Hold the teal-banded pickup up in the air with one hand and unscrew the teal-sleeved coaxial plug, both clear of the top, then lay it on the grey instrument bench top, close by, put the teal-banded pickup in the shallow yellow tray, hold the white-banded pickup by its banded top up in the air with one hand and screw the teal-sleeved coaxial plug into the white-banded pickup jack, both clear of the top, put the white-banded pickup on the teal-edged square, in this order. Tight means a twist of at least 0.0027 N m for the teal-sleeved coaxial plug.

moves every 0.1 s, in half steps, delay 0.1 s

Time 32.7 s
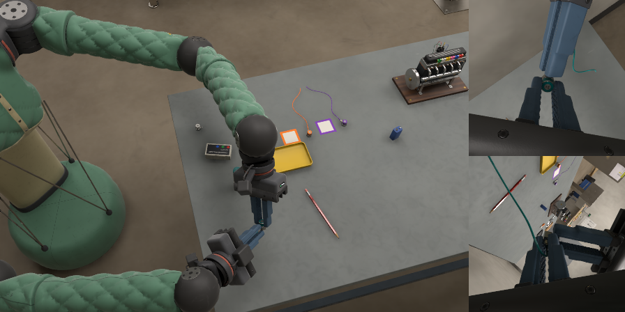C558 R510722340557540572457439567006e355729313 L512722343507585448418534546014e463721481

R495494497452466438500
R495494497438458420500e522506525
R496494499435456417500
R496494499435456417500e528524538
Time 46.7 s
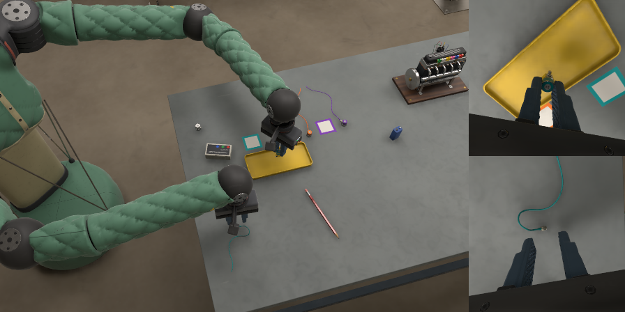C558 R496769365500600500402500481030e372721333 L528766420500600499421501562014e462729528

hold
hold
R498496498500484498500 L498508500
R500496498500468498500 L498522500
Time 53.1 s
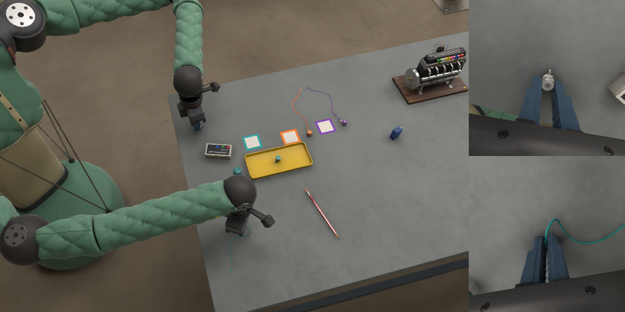C558 R499778364500600500471500404005e374723336 L462776452500600500535500406014e442730576

R495472495 L498440498
R493460493502500500500 L498412498498506500500e510482488
R493454491504500499500 L496398499496514501500e510478488
R494448489515500494500 L498390498494526501500e510478488
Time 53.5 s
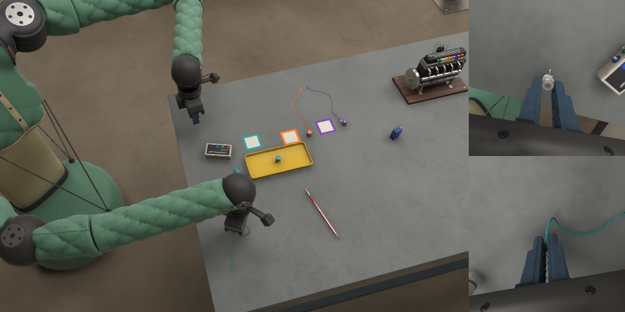C558 R498773363500600500471501404005e373721335 L462763452500600498532499405014e443727575

R496446484527498488500 L501390492492538503500e515480480
R495446481534498483500 L508398473490542503500
R499444480536500483500 L517408453488542502500
R501444480536500485500 L526428431488544502500
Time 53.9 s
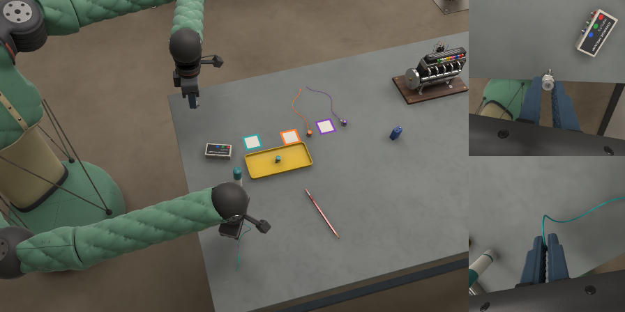C558 R498760359511597523473525407005e367721325 L464738446496600491502491400014e447722569

R503444481536498485500 L534446418488544500500
R505444479536498483500 L541466405488544500500
R504444475536500481500 L540478403488542498500
R506444475536500481500e498516498 L540482401485542496500e534516404
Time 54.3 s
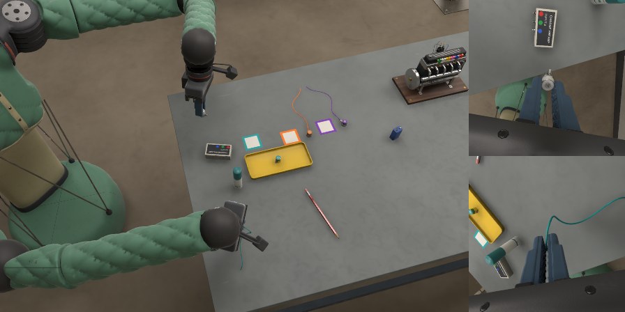C558 R499750355520587544478548415005e363725322 L472731430492599485474484405014e454724555

R506444473538498482500e503512506 L538484401485542496500e529512407
R508440473538498482500 L540484399485542494500
R510444472538500482500 L542484401483540494500
R510444472538500480500 L542486399483542494500
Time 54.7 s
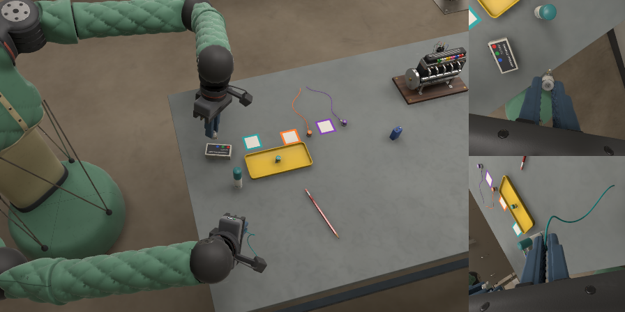C558 R502738348531567568487574434005e360729319 L482728406487596477443474422014e461726530

R510444472538500480500 L542486401483542492500
R510442474538500480500 L542484399482540490500
R511444478538500482500 L540482401482540490500
R510442484536500483500 L540484399482540488500
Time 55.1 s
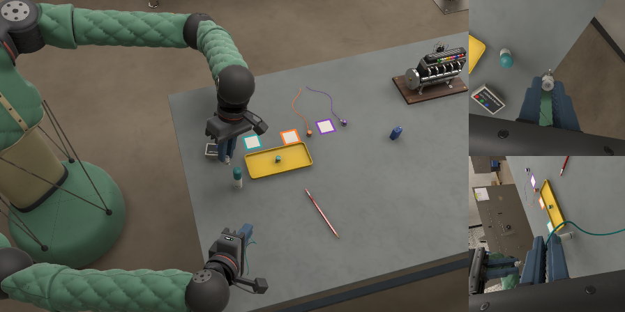C558 R505728343538544581497588453005e361732320 L491725387484594470423469444014e464727515

R509446495530500483500 L540486403482538488500e503488398
R506462513519500489500 L537486412484532490500
R503480532 L533484420487526492500
R500498538 L525488436491514493500
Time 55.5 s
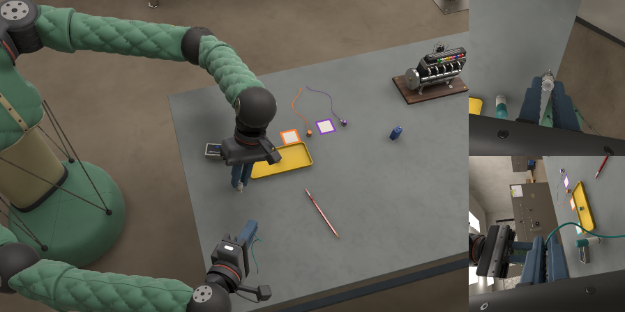C558 R507719343541525588506595470005e364734324 L499723367481591464410469470014e465724496

R497504533 L519490451
R494506527 L510494472
R495504521e512494514
R496502513 L498496500500500500500
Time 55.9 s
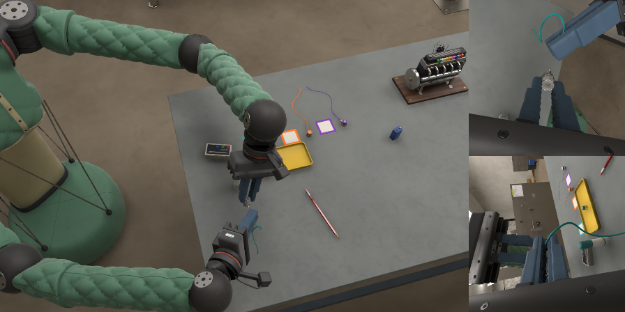C558 R507721350541525588506595470005e363738325 L503722358481591462408470475014e464722485

hold
hold
hold
hold
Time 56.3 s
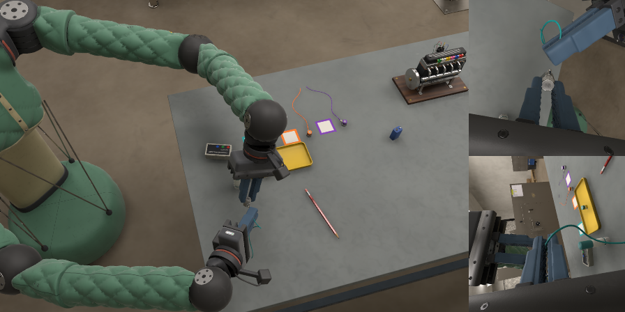C558 R507721351541525588506595470005e363738324 L503722358481591462408470475014e464722484

hold
hold
hold
hold
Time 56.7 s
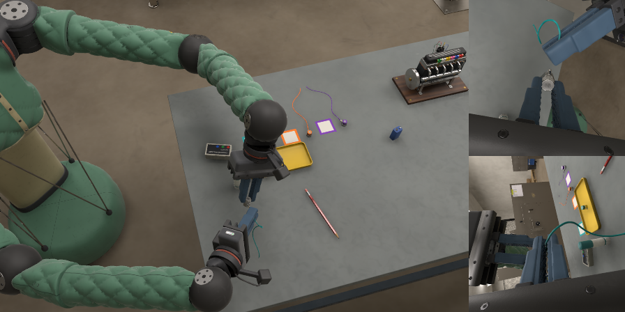C558 R507721351541525588506595470005e363738325 L503722358481591462408470475014e464722484

hold
hold
hold
hold
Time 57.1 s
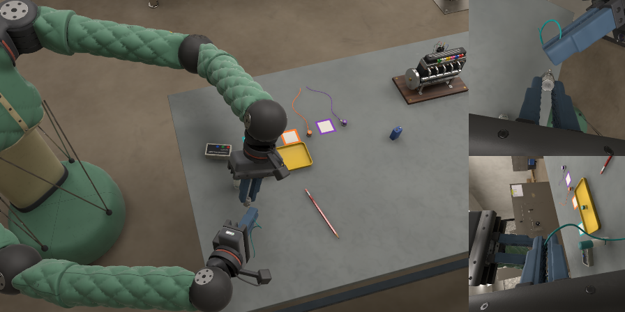C558 R507721351541525588506595470005e363738325 L503722359481591463408470475014e464722484

hold
hold
hold
hold
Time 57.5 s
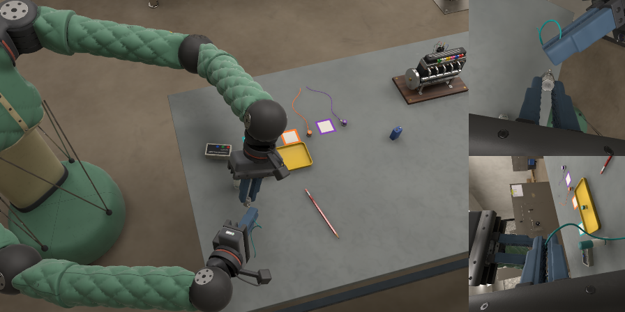C558 R507721351541525588506595470005e363738325 L503722359481591463408470475014e464722484

hold
hold
hold
hold
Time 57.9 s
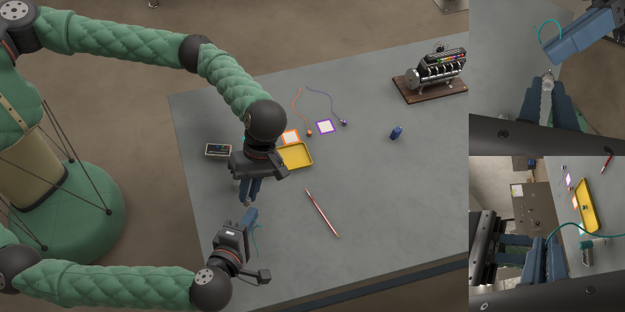C558 R507721351541525588506595470005e363738325 L503722359481591463408470475014e464722484

R495496505500502500500
R493498509500504498500
R494500511
R494500511
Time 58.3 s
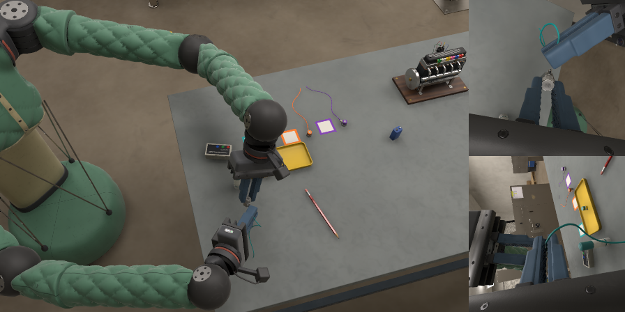C558 R507721352543525587506595469005e362739324 L503722359481591462408470475014e464722485

R493498509
R493496507
R494496503
hold
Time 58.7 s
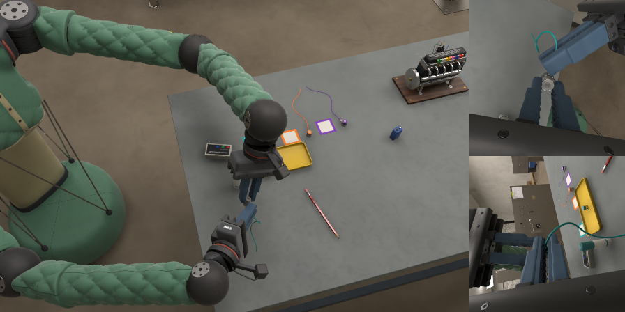C558 R507722354543525587506595469005e361741324 L503722359481591463408470475014e464722485

hold
R496496501500502500500
hold
R496496501499504506500
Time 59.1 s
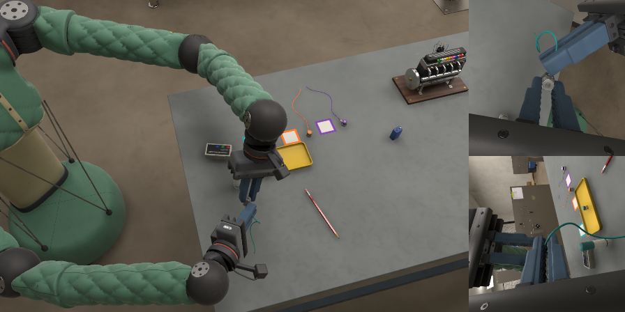C558 R507722354543525587506595469005e361741323 L503722359481591463408470475014e464722485

R496498501495506519500
R494498501490508526500
R494498501488510528500
R494498501488510528500
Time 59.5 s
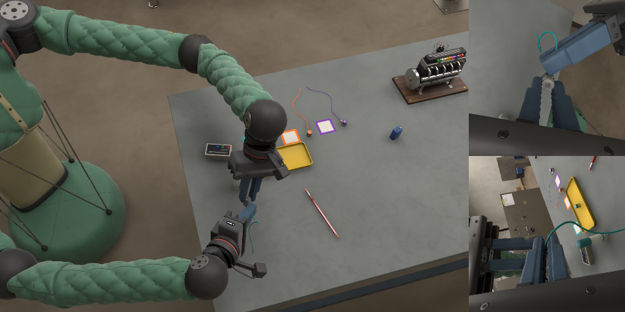C558 R507722354543537582488593464005e361736321 L503722359480591463408470475014e464722485

R496498501488510530500
R496498501493506521500
R498496498498502510500
hold
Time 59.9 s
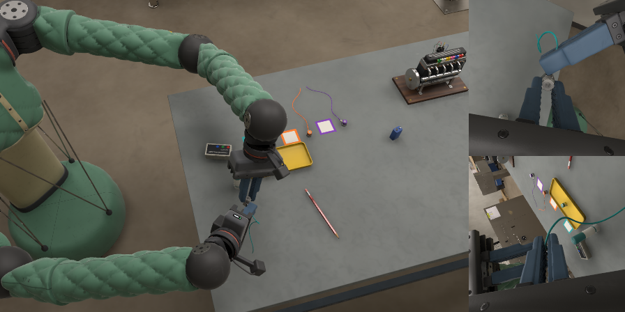C558 R506723354540548578473588460005e362730321 L503722359481591463408470475014e464722485

hold
R496494499
hold
R496494499500500498511 L496496501
hold
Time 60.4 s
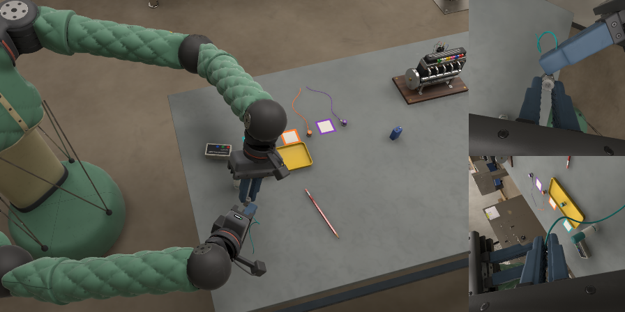C558 R507722353540548578473587460005e362730321 L503722359481591462408470475014e464722485

hold
hold
hold
R494496501 L500496500497516492500
R492494501501498496500 L504498501491540483500
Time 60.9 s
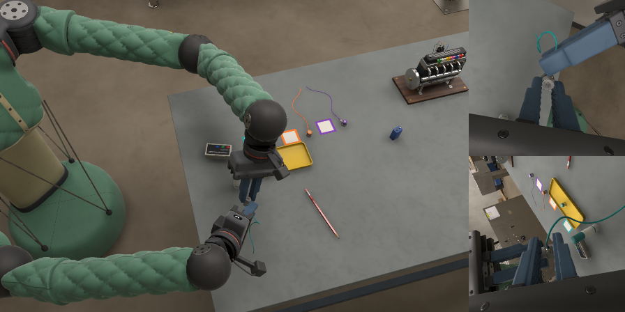C558 R507722353540548578473587460016e362730321 L503722359481591463408470475014e464722484

R490494499503496491500 L508498501488558475500
R490494499505494491500 L510498499485568470500
R490494499505496493500 L510498497486566472500e497496480
R490494501503496493500 L510498497488562473500e497494478
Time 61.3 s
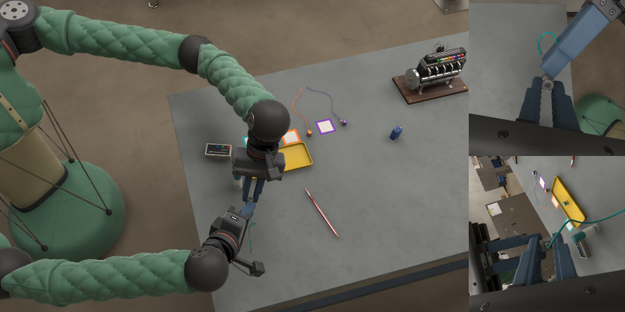C558 R505722353540545580478590461016e361733320 L505722358481591462403488520014e464721484

L506496499491544481500e498494476
R494494499502498498500 L500496498497520490500
hold
L496496501
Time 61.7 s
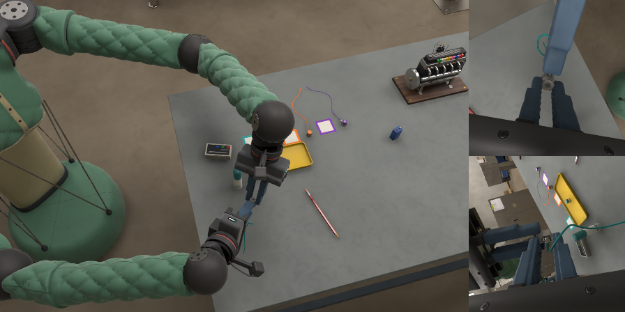C558 R505722353540543581481590462016e361733320 L507723358481591463410500544014e464720483

hold
hold
R496496501
hold
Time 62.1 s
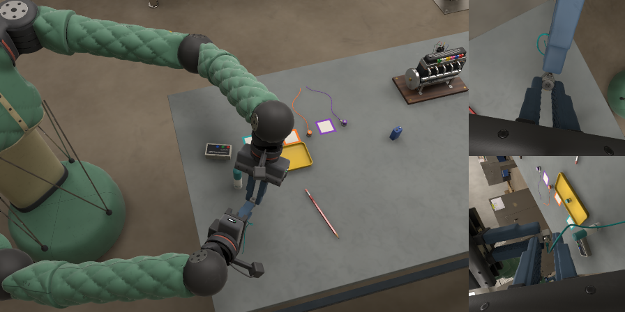C558 R505722353540542582481591462016e361733320 L507723358481591463410500544014e464720483

L496496499
hold
hold
hold
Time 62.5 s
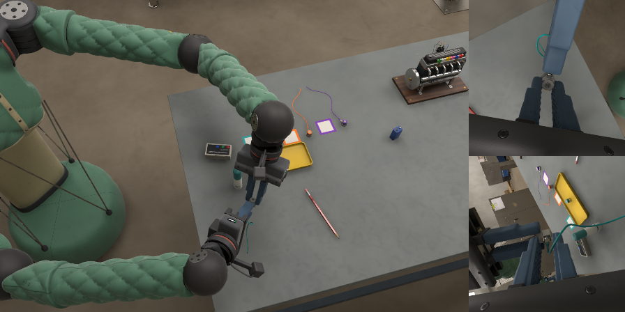C558 R505722353540542582481591462016e361733320 L507723358481591463410500544014e464720483

hold
R496496501482482460500
R496496501464462422500e513502520
R498498502456454407500
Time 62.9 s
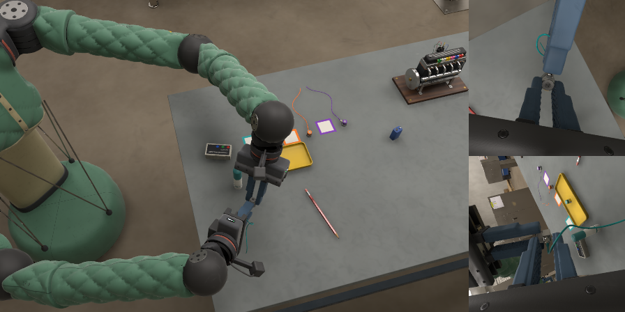C558 R505722353540542581493590457016e361734321 L507723358481591463410500544014e464720483

R498496500456456405500
R496498503453454404500
R496498501454456406500e515502518
R496496503453454404500
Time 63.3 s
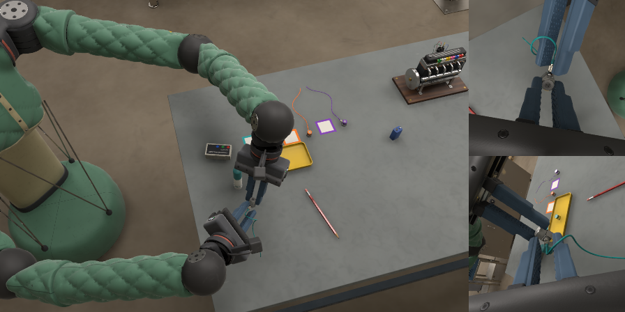C558 R505722353541541581562552442016e361738322 L507723358481591463410500544014e464720483

R496496499457458411490
R496496503471474444500
R496498501489492479500
hold
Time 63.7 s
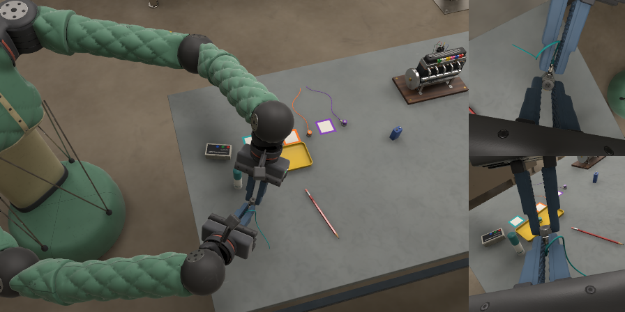C558 R505722354542540581590490458006e361740323 L507723358482591463410500544014e464720483

R496496499505502507500
R498496500522518539500
R498496500537536573500e511480508
R496496501546544590500
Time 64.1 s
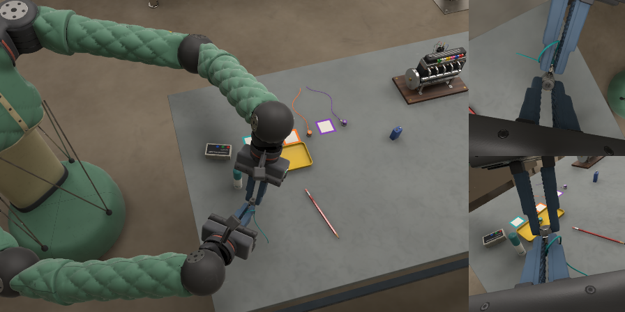C558 R505722354542540581586511450006e361739323 L507723358482591463410500544014e464720483

R496496501546544590500
R496498501548546592500e511482506
R496496501548546594500
R496496501548546594500
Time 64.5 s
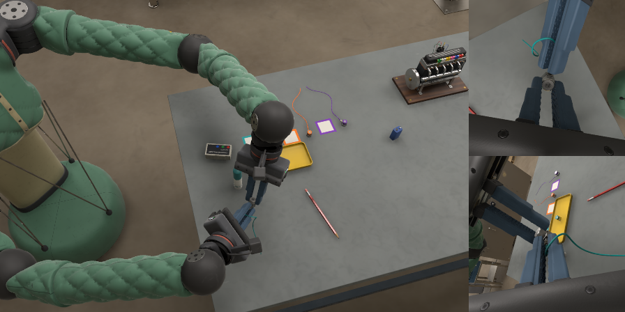C558 R505722354542540581546568442006e360737321 L507723358481591463410500544014e464720483

R496496503548546592500e511482506
R496496503548546594500
R496494501548546594500
R496494501548546592500
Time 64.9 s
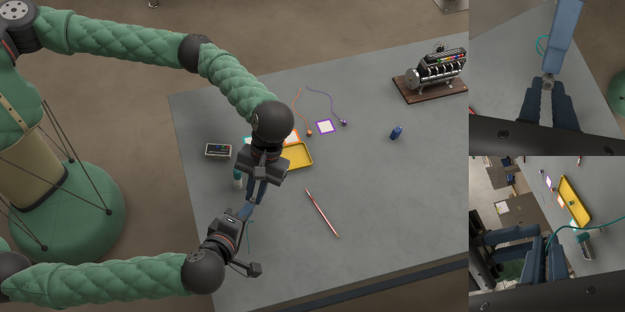C558 R505722354542541581471591470006e359735319 L507723358481591463410500544014e464720483

R496496501550546594500e509480507
R496496501550546592500
R496494501548546592500
R496494503548546592500
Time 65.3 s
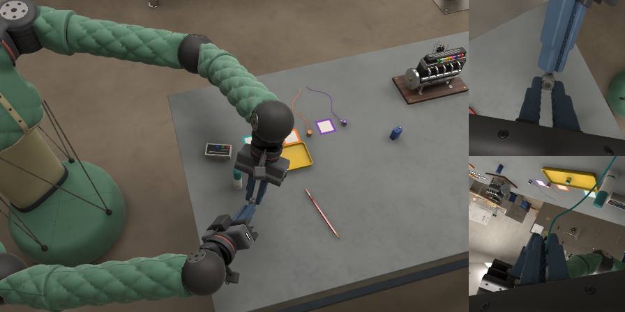C558 R505722354542540581414545523006e358731317 L507722358481591463410500544014e464720483

R496496503548546592500e516480510
R496496503548546594500
R498494500548546594500
R498496500545542584510e514480512
